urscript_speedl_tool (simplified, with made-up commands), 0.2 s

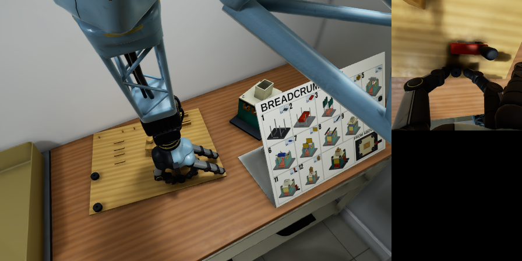R -96 620 367, 4 100 2, 96 -4 26, 30, tips 0 -28 175, 30 124 157, 0 26 178, -30 124 157. Base. Camera 653, -6 74 67, 100 8 0

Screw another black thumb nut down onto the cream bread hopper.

speedl(in_tool([0.000, 0.000, 0.000, 0.00, 0.00, 0.00]), a=5)
rq_move(216)
set_thumb([0.000, 0.009, 0.000])
set_index([0.000, 0.000, 0.000])
set_middle([0.000, -0.011, 0.000])
set_ring([0.000, 0.000, 0.000])
set_base([0.000, 0.000, 0.00])
